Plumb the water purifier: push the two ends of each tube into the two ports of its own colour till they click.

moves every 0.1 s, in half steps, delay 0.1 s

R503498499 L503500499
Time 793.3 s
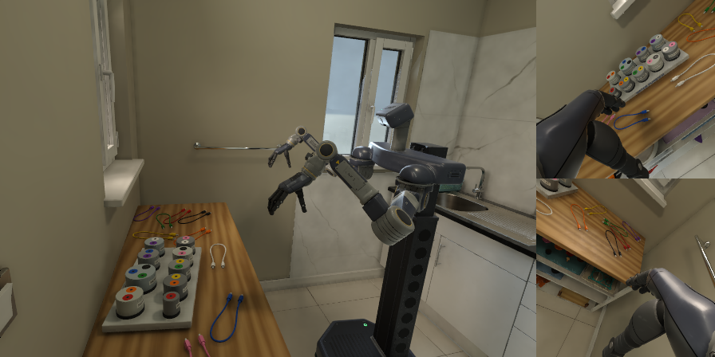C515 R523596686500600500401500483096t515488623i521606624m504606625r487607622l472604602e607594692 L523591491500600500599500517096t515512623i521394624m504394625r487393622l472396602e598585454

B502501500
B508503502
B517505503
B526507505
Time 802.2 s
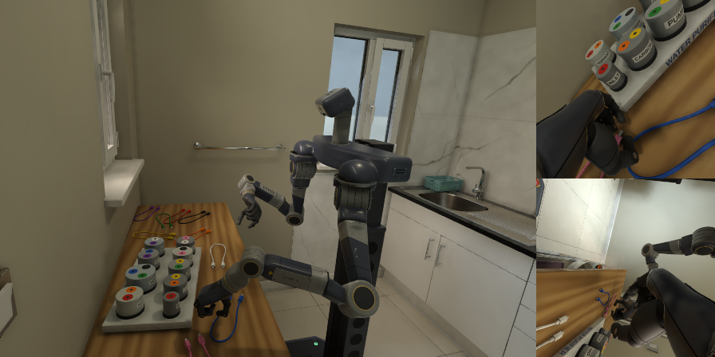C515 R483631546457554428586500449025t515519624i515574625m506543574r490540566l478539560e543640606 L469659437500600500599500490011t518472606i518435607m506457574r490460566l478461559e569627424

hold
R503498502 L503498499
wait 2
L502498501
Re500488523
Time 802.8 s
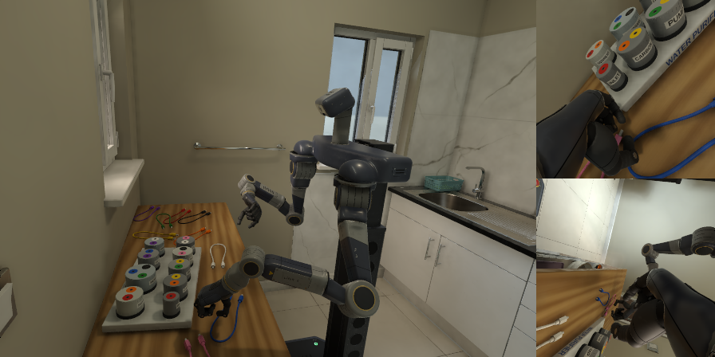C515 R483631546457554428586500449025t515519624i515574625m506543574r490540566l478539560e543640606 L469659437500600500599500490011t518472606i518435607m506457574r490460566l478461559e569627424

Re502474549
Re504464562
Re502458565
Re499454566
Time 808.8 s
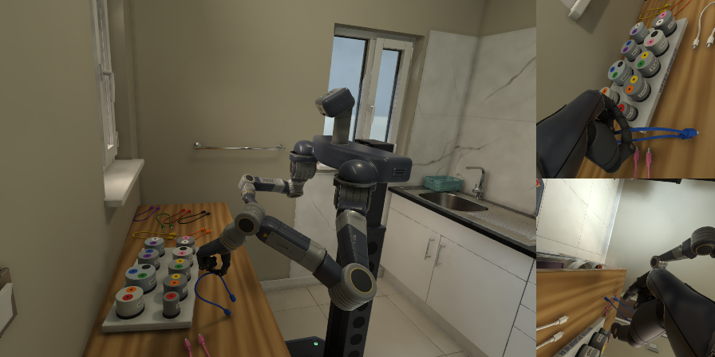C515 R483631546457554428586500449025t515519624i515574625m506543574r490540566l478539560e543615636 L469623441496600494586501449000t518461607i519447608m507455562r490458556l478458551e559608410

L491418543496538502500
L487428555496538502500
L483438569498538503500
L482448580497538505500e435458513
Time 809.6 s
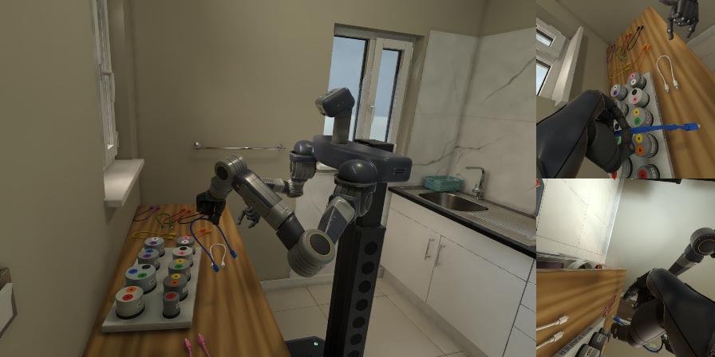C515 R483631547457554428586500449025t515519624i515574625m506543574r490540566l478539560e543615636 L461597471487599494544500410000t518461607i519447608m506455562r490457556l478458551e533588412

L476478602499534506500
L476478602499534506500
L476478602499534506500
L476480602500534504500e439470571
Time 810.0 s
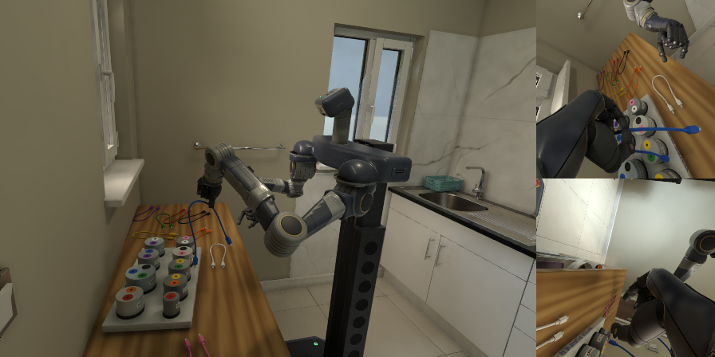C515 R483631547457554428586500449025t515519624i515574625m506543574r490540566l478539560e543615636 L455593493482598497519500402000t518461607i519447608m506455562r490457556l478458551e517582424

L477478600501534505500e447470571
L477478600500534507500e450468579
L479478596500534507500
L480480590501532505500
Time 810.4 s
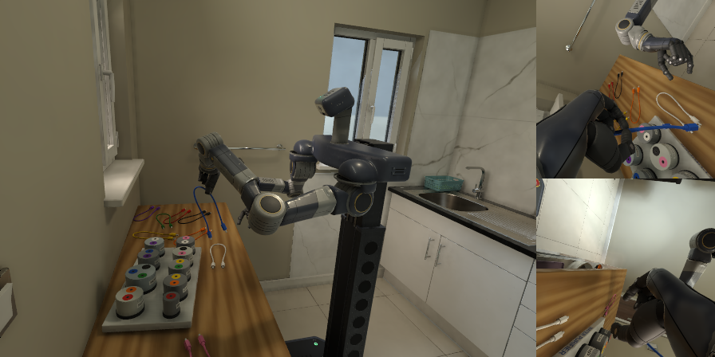C515 R483631547457554428586500449025t515519624i515574625m506543574r490540566l478539560e543615636 L449588518478597502490500400000t518461607i519447608m507455562r490457556l478458551e503574445

L482480580501528505500
L483484569501524505500
L488486553501518503500
L492490542501514503500
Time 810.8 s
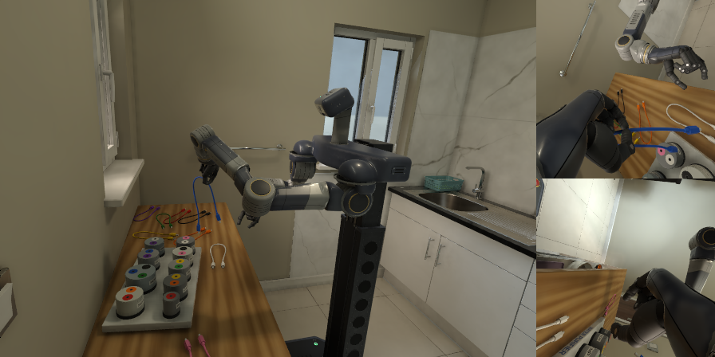C515 R483631547457554428586500449025t515519624i515574625m506543574r490540566l478539560e543615636 L445585533476597507473500404000t518461607i519447608m506455562r490457556l478458551e498570459

L495492529501510503500
L499494518501508503500
L500496507
hold
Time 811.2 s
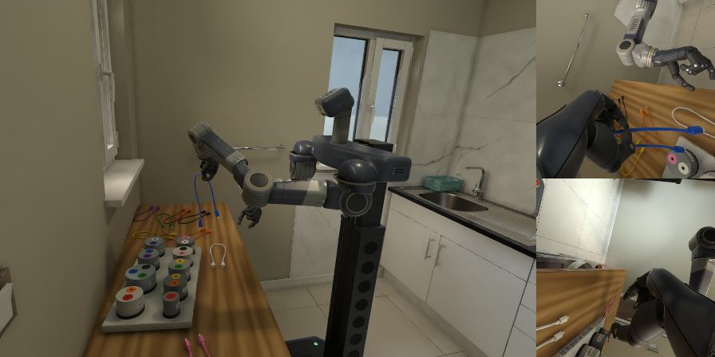C515 R483631547457554428586500449025t515519624i515574625m506543574r490540566l478539560e543615636 L444584539476597509466500406000t518461607i519447608m506455562r490457556l478458551e497567468

L504498498
hold
hold
hold
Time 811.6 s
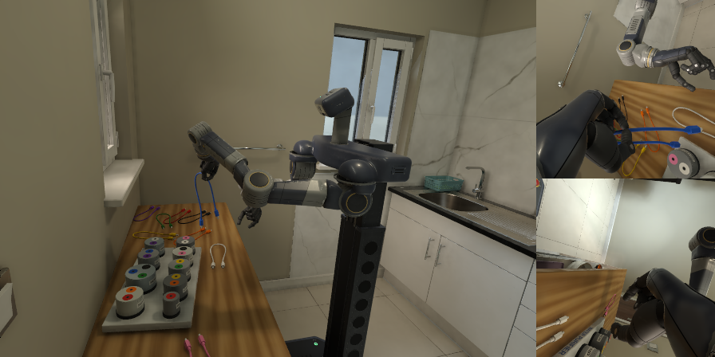C515 R483631547457554428586500449025t515519624i515574625m506543574r490540566l478539560e543615636 L444583539475597509466500406000t518461607i519447608m506455562r490457556l478458551e497567468

hold
hold
hold
hold
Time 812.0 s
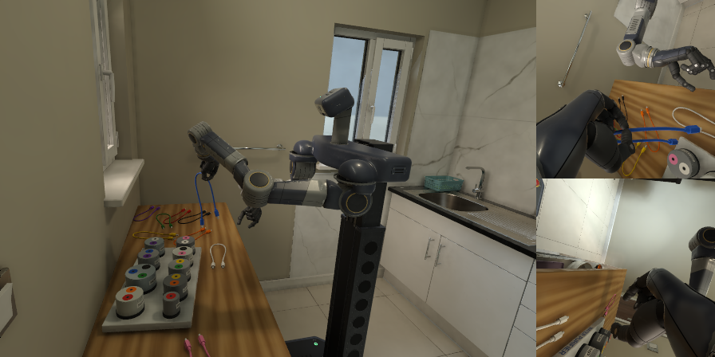C515 R483631547457554428586500449025t515519624i515574625m506543574r490540566l478539560e543615636 L444583539476597509466500406000t518461607i519447608m506455562r490457556l478458551e497567468

hold
hold
hold
hold
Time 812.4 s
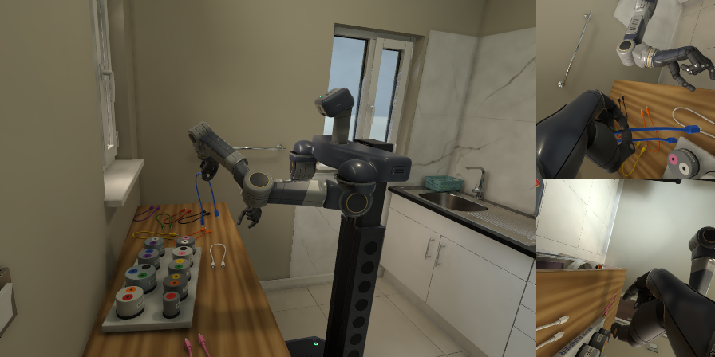C515 R483631547457554428586500449025t515519624i515574625m506543574r490540566l478539560e543615636 L444583539476597509466500406000t518461607i519447608m506455562r490457556l478458551e497567468

hold
hold
hold
hold
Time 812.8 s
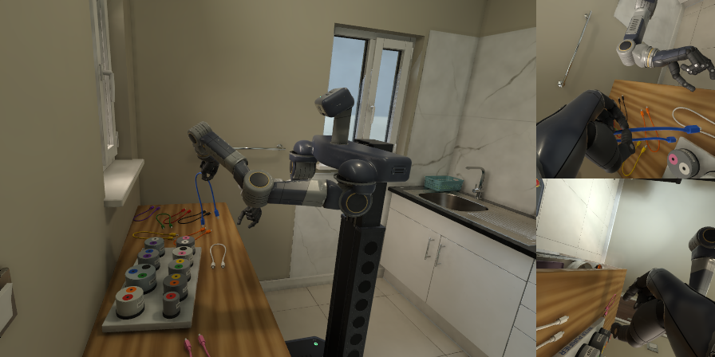C515 R483631547457554428586500449025t515519624i515574625m506543574r490540566l478539560e543615636 L444583539476597509466500406000t518461607i519447608m507455562r490457556l478458551e497567468

hold
R479486504501506494500
R457474510501514487500e462482510
R441468514501520482500e454474513
R433464517502522480500e450472511
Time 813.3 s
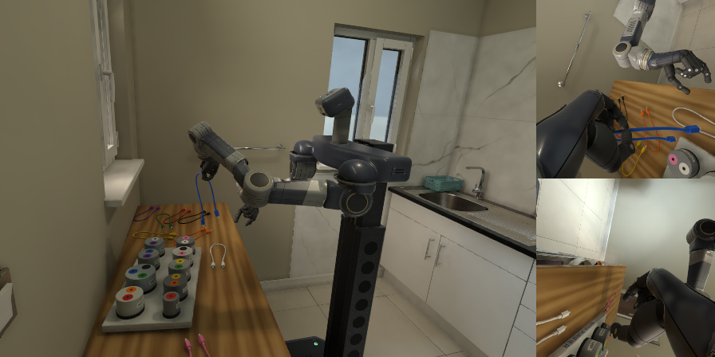C515 R479629548457557430583496445025t515519624i515574625m506543574r490540566l478539560e539613637 L444583539475597509466500406000t518461607i519447608m507455562r490457556l478458551e497567468

R432460518502522480500e448468510
R433460517501524482500e451466509
R439464513503522483500
R452470512504518486500
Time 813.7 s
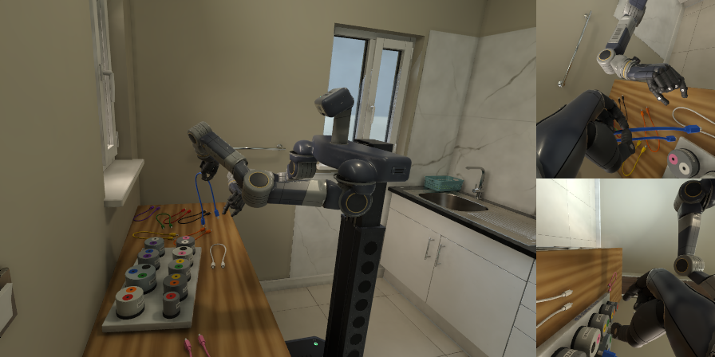C515 R463621553455564438572485432025t515519624i515574625m506543574r490540566l478539560e528606640 L444584539476597509466500406000t518461607i519447608m507455562r490457556l478458551e497567468

R473480507501510494500
hold
R503498499
R504500498500500500500
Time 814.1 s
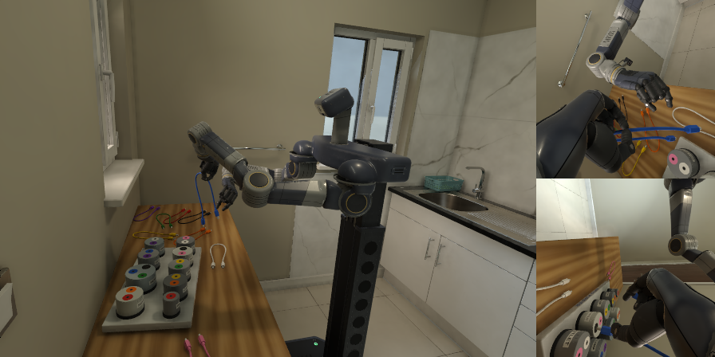C515 R456617555454568443565481426025t515519624i515574625m506543574r490540566l478539560e523602640 L444583539476597509466500406000t518461607i519447608m506455562r490457556l478458551e497567468

hold
hold
hold
hold
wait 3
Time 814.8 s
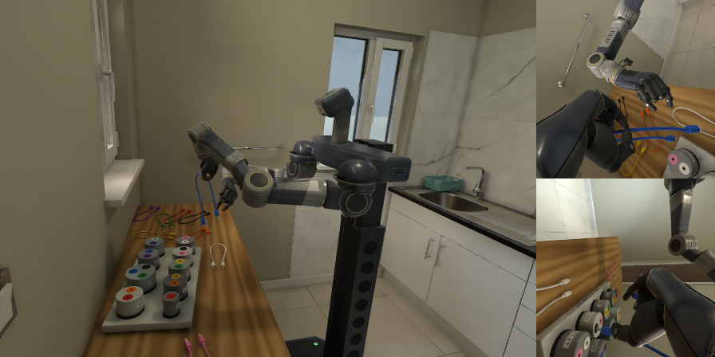C515 R456617555454568443565481426025t515519624i515574625m506543574r490540566l478539560e523602640 L444583539476597509466500406000t518461607i519447608m506455562r490457556l478458551e497567468

R504498498
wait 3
R486502488501500505500
R467506477501502510500
R455510470503502511500e458496485
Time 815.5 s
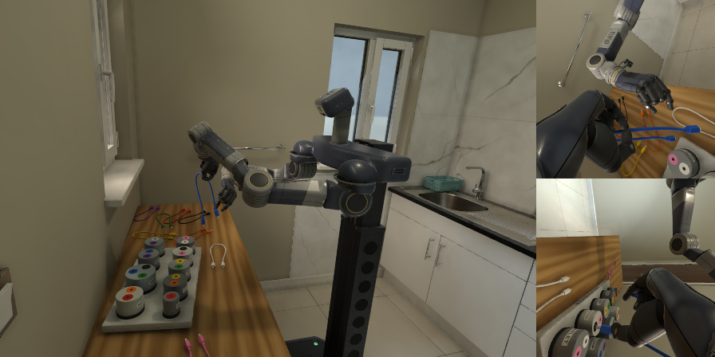C515 R454618553453567443565483426025t515519624i515574625m506543574r490540566l478539560e522602640 L444583539475597509466500406000t518461607i519447608m506455562r490457556l478458551e497567468

R452512470505502512500e456492484
R459512472504500509500e460496482
R468510472501500505500e464500482
R474510473e469502482
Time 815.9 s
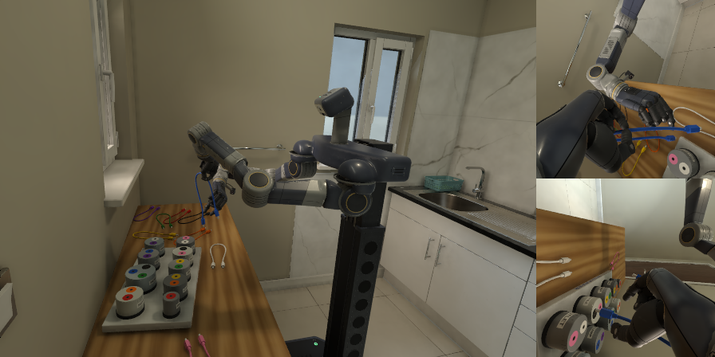C515 R443620547448565445566489425025t515519624i515574625m506543574r490540566l478539560e513602636 L444583539476597509466500406000t518461607i519447608m506455562r490457556l478458551e497567468

R479510476501500503500e474500485
R487506486e485502489
hold
hold
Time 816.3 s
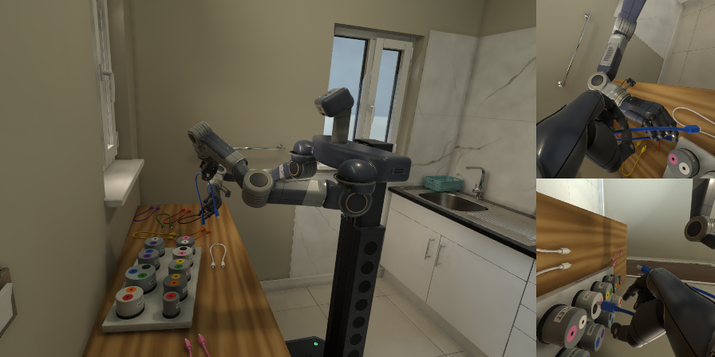C515 R439622543447565445566491425025t515519624i515574625m506543574r490540566l478539560e508602633 L444583539476597509466500406000t518461607i519447608m506455562r490457556l478458551e497567468

hold
R504498498
Rt500505500i500496500
R503500499t500506500i500495500
Ri500495500
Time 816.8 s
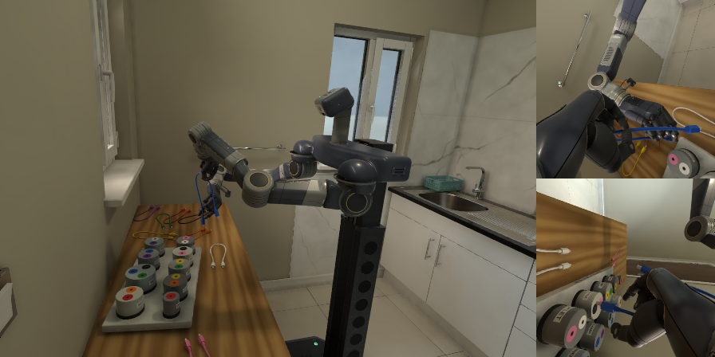C515 R439622543447565445566491425024t515520624i515573625m506543574r490540566l478539560e508602633 L444583539476597509466500406000t518461607i519447608m506455562r490457556l478458551e497567468

R503500499t500505500i500495500
R501500498t500504500i500495500
Rt500504500i500495500
Rt500504500i500495500
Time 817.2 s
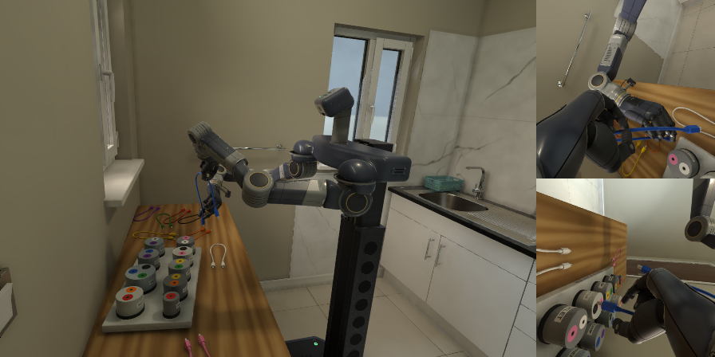C515 R439623543447565445566491425014t516527624i515567626m506543574r490540566l478539560e508602633 L444583539476597509466500406000t518461607i519447608m507455562r490457556l478458551e497567468

Rt499504500i500495500
Rt499504500i500494500
Rt499504500i500494500
Rt500505500i501494500
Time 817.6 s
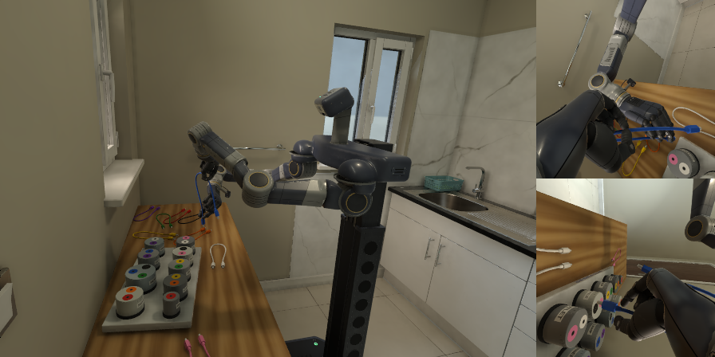C515 R439623543447565445566491425005t515532624i516560626m506543574r490540566l478539560e508602633 L444583539476597509466500406000t518461607i519447608m507455562r490457556l478458551e497567468

Rt500505500i501494500
Rt500505500i501494500
Rt500505500i500494500
Rt500502499i500497499
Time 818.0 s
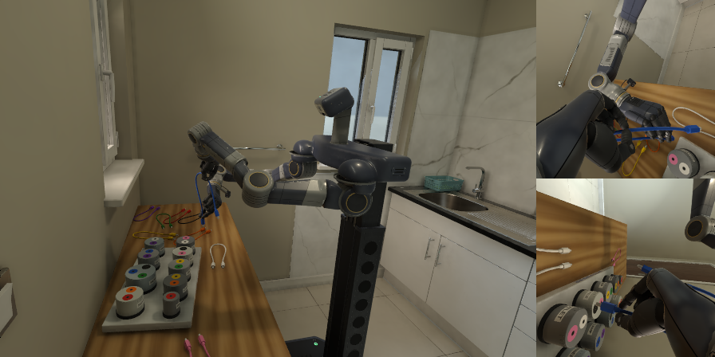C515 R439623543447565445566491425000t515536625i516555626m506543574r490540566l478539560e508602633 L444583539476597509466500406000t518461607i519447608m507455562r490457556l478458551e497567468

Rt501510497i502489496m500500499r500500499l501500499
Rt502514495i503484494m500500497r500500497l501500497
Rt502515495i503483494
Rm500500497r500500497
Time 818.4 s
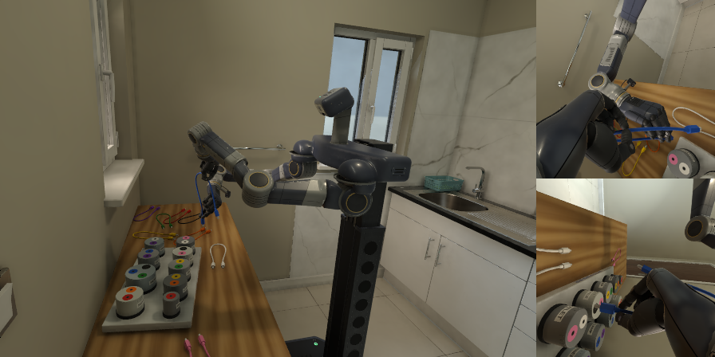C515 R439623543447565445566491425000t515537624i517553626m506544573r490540565l479539558e508602633 L444583539476597509466500406000t518461607i519447608m506455562r490457556l478458551e497567468

Rt501512496i502487495m500500497r500500497l501501497
Rm500500497
R500498496500502500500m500500497r500500497 L503500495
R485500482499504502500m500500497r500500497l500500498 L497506477502502508500
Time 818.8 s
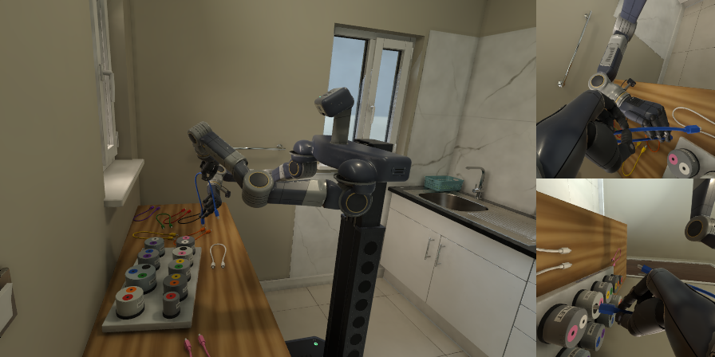C515 R439623543447565445566491425000t515537625i517553626m506544569r490540562l479540555e508602633 L444583539476597509466500406000t518461607i519447608m506455562r490457556l478458551e497567468

R466504467498508503500 L488514456509504517500e507526448
R452508451496512502500m500500497r500501497l500500498e460500470 L478522434514508524500e512538431
R441508443496514502500e455498462 L474528421514510529500
R437508441495514504500t501513496i501486495m500500497l500501498e452498456 L473528418514510531500
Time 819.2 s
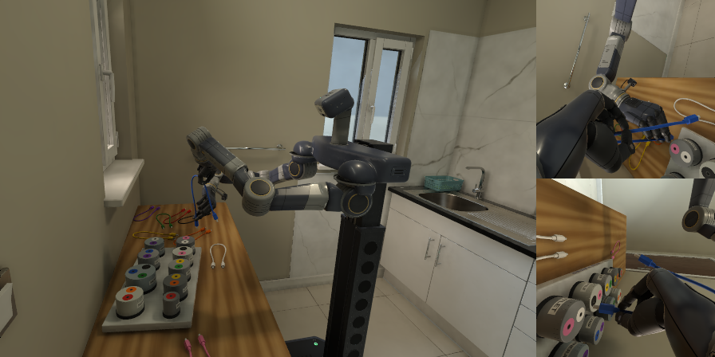C515 R432624537443563447561490422000t515537624i518553626m506544566r490540559l479540553e502603629 L440587532466593515463501407000t518461607i519447608m506455562r490457556l478458551e499572458

R439508442495514504500t501515495i502484494m500501498r500501499 L473530418516510532500
R440506444497516505500t502518494i503481493 L472528420516510532500
R438506443497516505500t502520492i503480491m500501499r500501499l500501499 L472530420514510531500
R438508443495516504500t502523491i503478490r499501499e459500444 L473532418514510531500
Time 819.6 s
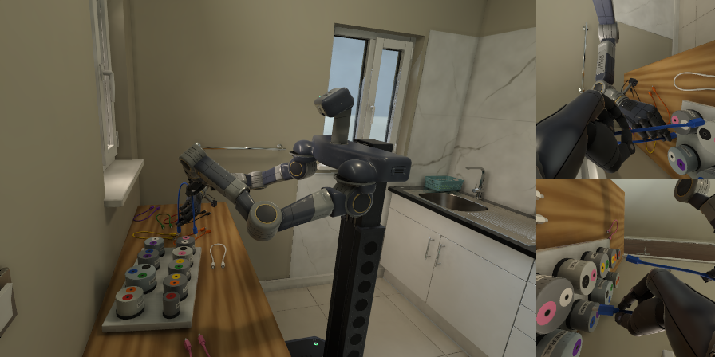C515 R415626524435560453552489415000t515536625i516552626m506544563r490541557l478541551e490603617 L432593512445578530455503411000t518461607i519447608m507455562r490457556l478458551e506588442

R441508443495514504500t503525490i505476489e459496442 L472532417516510532500
R447508451498510503500r499502499 L471532419516510532500
R455510458499506502500 L471530421515510530500
R462514466499504502500t502521492i504480491 L478526434511510525500
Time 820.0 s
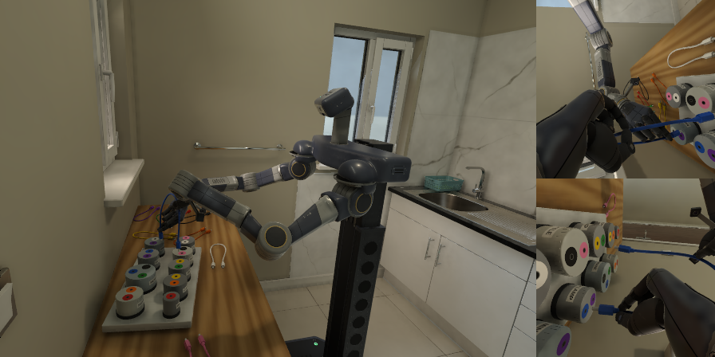C515 R402628512431558457545488411000t515537624i517551626m506545563r489543556l478542551e482602605 L424600495431558543448502415000t518461607i519447608m507455562r490457556l478458551e512598437

R470514471t501514496i502486495 L484520452509506521500
R484506484t502517494i503484493 L492510474505502512500
Rt501512496i502488496
hold
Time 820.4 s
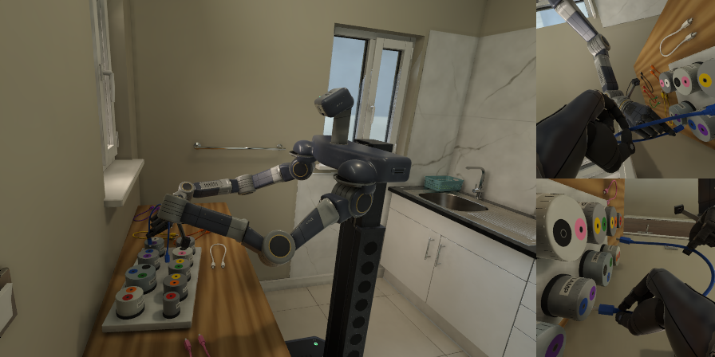C515 R396631507430558458544488411000t515538625i516552626m506545563r489543556l478542551e480603598 L420603486427547549444500417000t518461607i519447608m506455562r490457556l478458551e513599437

hold
hold
hold
R502500501
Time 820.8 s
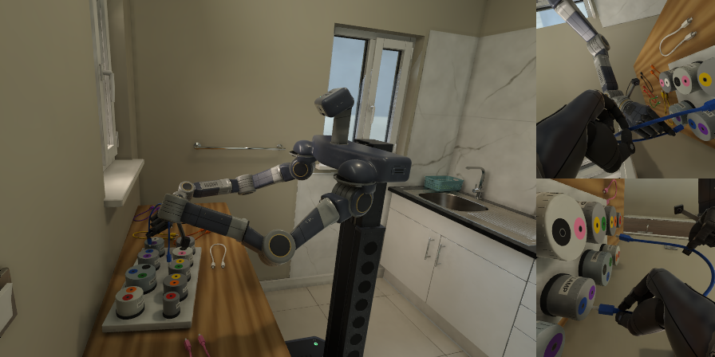C515 R396630508430557458544488411000t515537625i516552626m506545563r489543556l478542551e480603599 L420603487427547549444500417000t518461607i519447608m507455562r490457556l478458551e513599437

R501498503
hold
hold
R503498499
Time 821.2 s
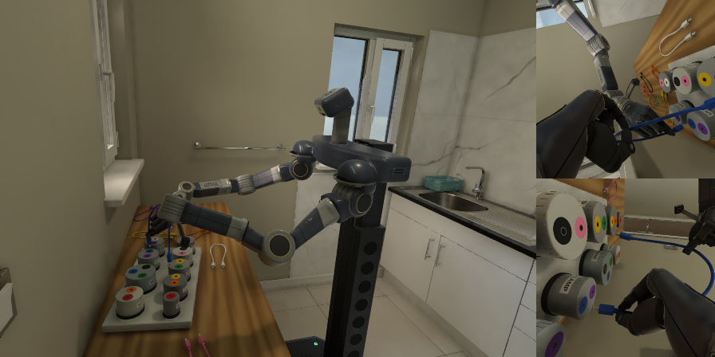C515 R396631508430557458544488411000t515537625i516552626m506545563r489543556l478542551e480603599 L420603487427547549445500417000t518461607i519447608m506455562r490457556l478458551e513599437

hold
R502502501495500501500
R502510504486500504500
R504518505484500504500t502515495i503485494 L503498499
R504518505486500504500t502517494i503483493
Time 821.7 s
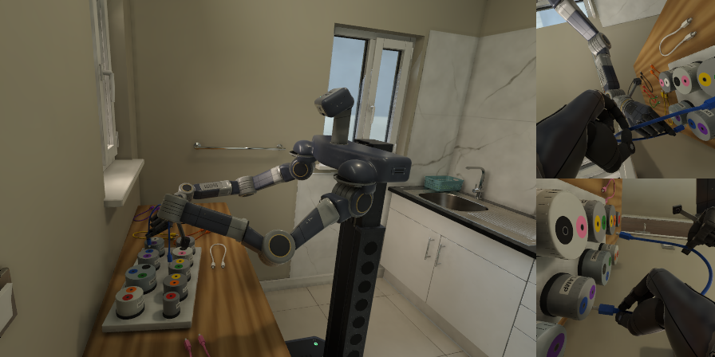C515 R396631508429554455544485412000t515537625i516552626m506545563r489543556l478542551e481606598 L420603487427547549445500417000t518461607i519447608m506455562r490457556l478458551e513599437

R503512502491500504500t502520493i503481492
Rt501522491i502478490
R503500499t501524490i502476489
Rt502521492i503479491
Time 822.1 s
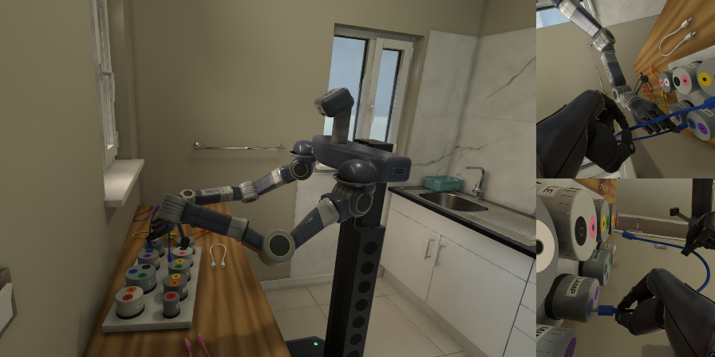C515 R396634508428549452544479413000t515538625i517552626m506545563r489543556l478542551e484611597 L420603487427547549444500417000t518461607i519447608m507455562r490457556l478458551e513599437

Rt501514495i502486494 L504498500
Rt501512496i502489496
hold
hold
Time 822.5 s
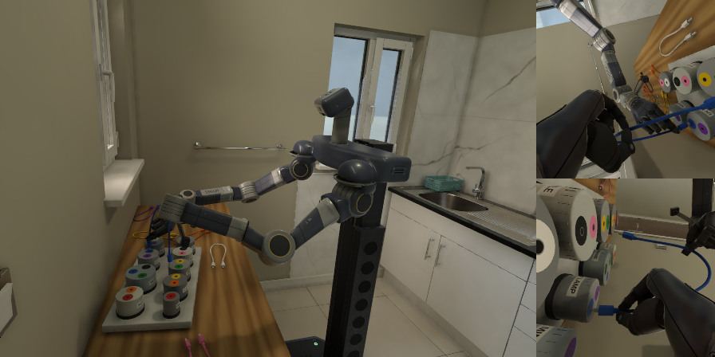C515 R396634508428549452544479413000t514538624i517552626m506545563r489543556l478542551e484611597 L420603486427547549445500417000t518461607i519447608m506455562r490457556l478458551e513599437

hold
R505496499
hold
hold
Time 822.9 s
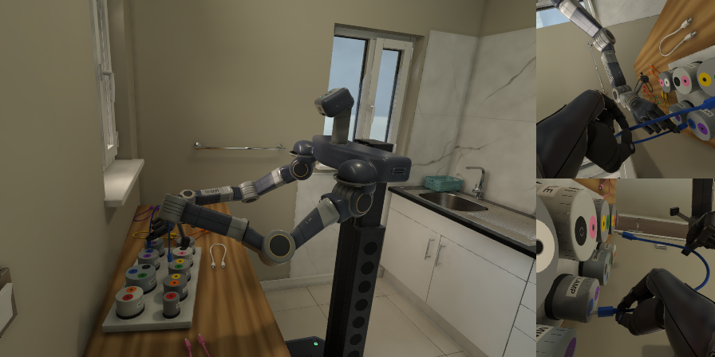C515 R396634508428549452544479413000t515537625i518552626m506545563r489543556l478542551e484611597 L420603486427547549445500417000t518461607i519447608m507455562r490457556l478458551e513599437

hold
hold
hold
hold
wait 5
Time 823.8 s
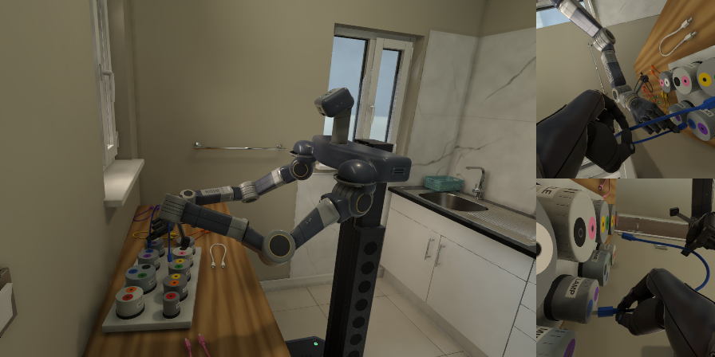C515 R396634508428549452544479413000t515537625i518552626m506545563r489543556l478542551e484611597 L420603486427547549445500417000t518461607i519447608m506455562r490457556l478458551e513599437

R502498501492508498500e503506502
R502498501483514497500 Le498492496
R502498504479520497500
R503496502475522495500
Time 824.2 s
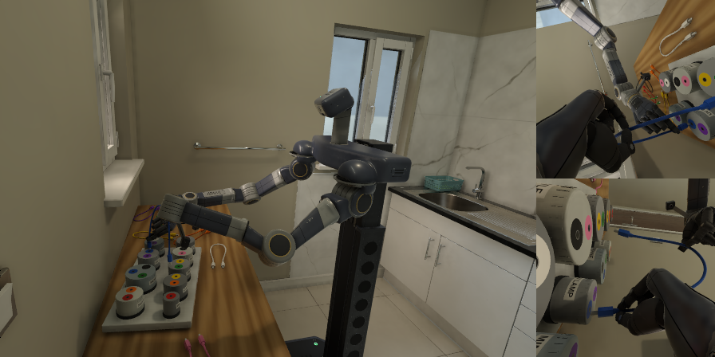C515 R396634508424546454536470412000t515537625i518552626m506545563r489543556l478542551e488616598 L420603486427547549445500417000t518461607i519447608m506455562r490457556l478458551e513599436

R503498502477520496500
R502500501483516497500
hold
R503500499497502501500
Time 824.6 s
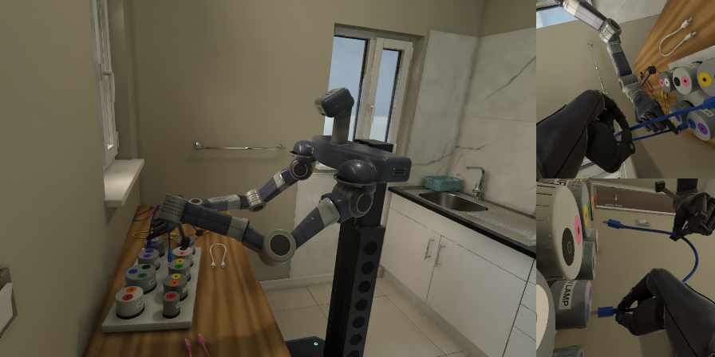C515 R396634509420542457525458413000t515537625i518552626m506545563r489543556l478542551e492622597 L420603486427547549445500417000t518461607i519447608m506455562r490457556l478458551e513599436

hold
hold
hold
hold
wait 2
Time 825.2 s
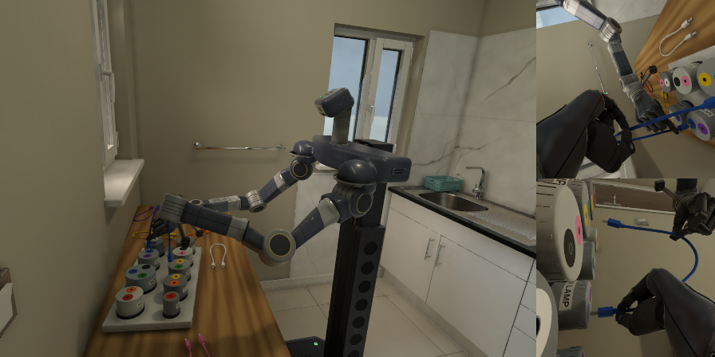C515 R396634509420542457525458413000t515537625i518552626m506545563r489543556l478542551e493622596 L420603486427547549445500417000t518461607i519447608m506455562r490457556l478458551e513599436

hold
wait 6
R502502501499500497500
R503506499499500495500
R503510499
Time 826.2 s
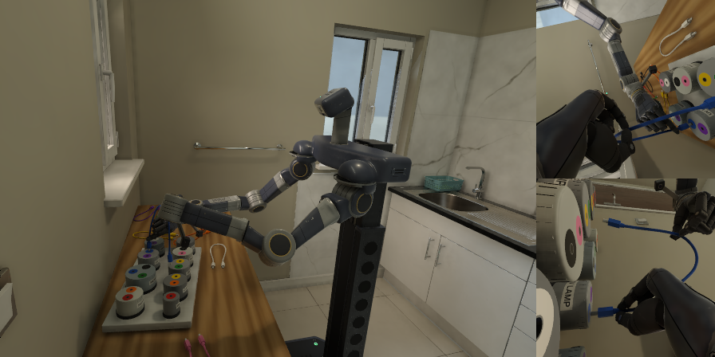C515 R396635509421543457524457413000t515537625i518552626m506545563r489543556l478542551e493622596 L420603486427547549445500417000t518461607i519447608m507455562r490457556l478458551e513599436

R503514499
hold
Rt502515495i501485494
R502504501t502517494i502483493
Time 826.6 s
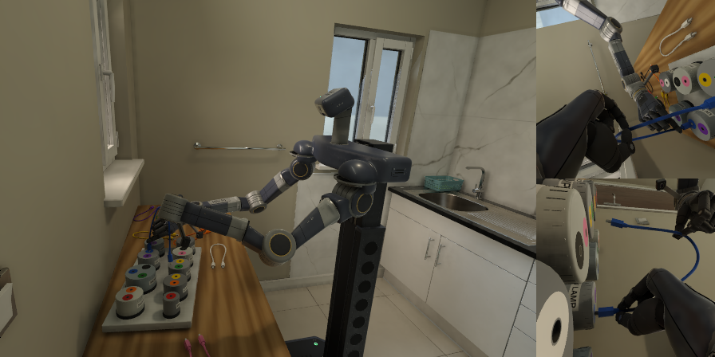C515 R396637509421543457524457413000t515538625i518552626m506545563r489543556l478542551e493623595 L421603486427547549445500417000t518461607i519447608m506455562r490457556l478458551e513599436

Rt502519493i502481492
Rt503521492i504479491
R503500499t504523491i505477489
Rt504524490i505476488
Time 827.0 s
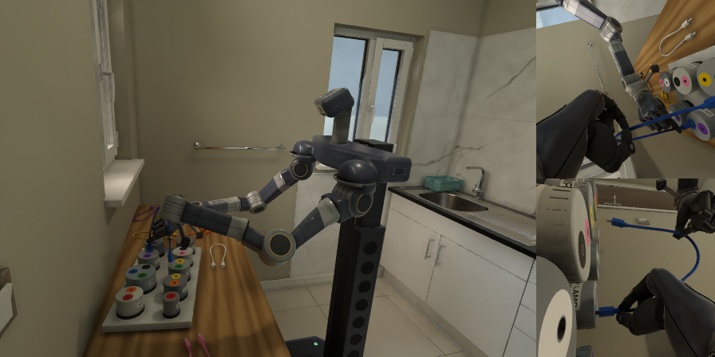C515 R396637509421543457524457413000t514538624i517551626m506545563r489543556l478542551e493623595 L420603487427547549444500417000t518461607i519447608m506455562r490457556l478458551e513599436

hold
hold
R503504499
R503510502
R503516502
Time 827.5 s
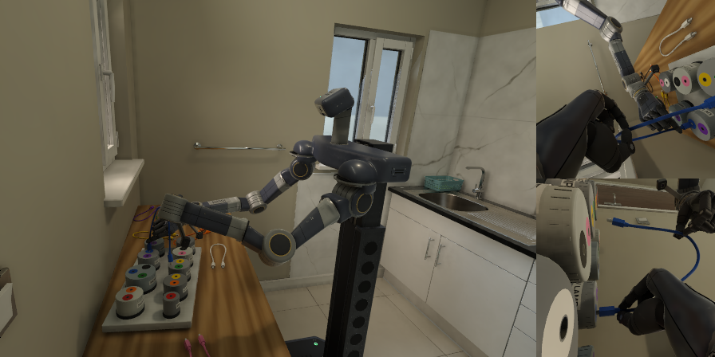C515 R396637509421543457524456413000t513540624i516553626m506545563r489543556l478542551e494624595 L421603487427547549445500417000t518461607i519447608m506455562r490457556l478458551e513599436

R501522503
R501524503
Ri505474488
Rt505521491
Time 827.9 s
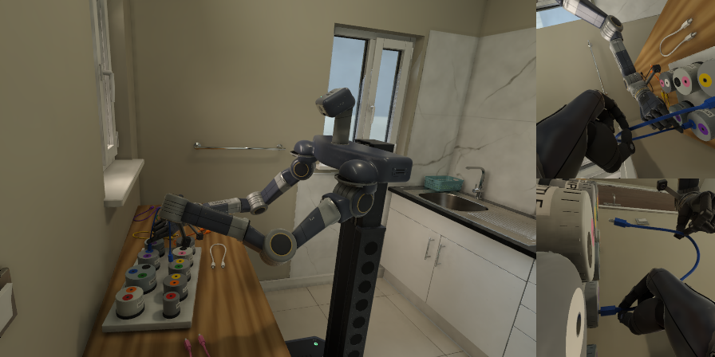C515 R396638509421542456524456414000t512541623i516554626m506545563r489543556l478542551e494624594 L421603486427547549445500417000t518461607i519447608m507455562r490457556l478458551e513599436

hold
hold
R501522503
R500528504
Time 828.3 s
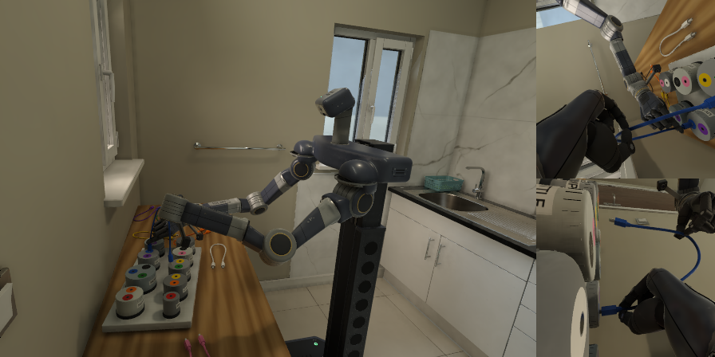C515 R396638509421542456524456414000t512543623i516555627m506545563r489543556l478542551e494624594 L421603486427547549444500417000t518461607i519447608m506455562r490457556l478458551e513599436

R499534506
R498536508
R497532510
R495528516e499498502
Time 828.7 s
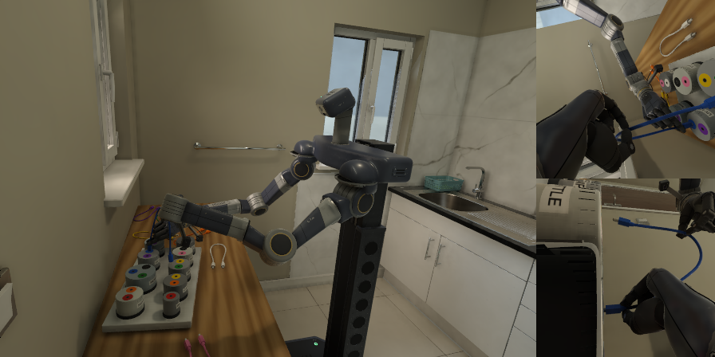C515 R396640510421542456525456414000t507546621i516558627m506545563r489543556l478542551e494625593 L421603486427547549445500417000t518461607i519447608m506455562r490457556l478458551e513599436

R495528516
hold
hold
R501508505t511514495
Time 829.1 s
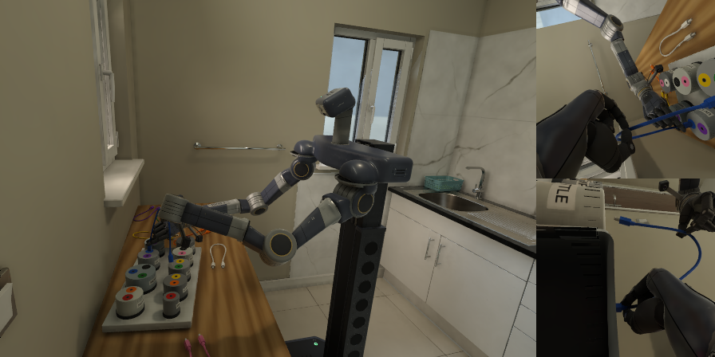C515 R395641510421542455525456414000t506547621i515559627m506545563r489543556l478542551e494625593 L421603486427547549445500417000t518461607i519447608m506455562r490457556l478458551e513599436

R505496499t510505498i504479492m500500502r500498502l501499502
R505496499t509491502i501496497m500499507r500499503l500499504
Rt507483503i498508499m500500508r500498506l501497508
R505498503511500502500t507482503i498510498m500501507
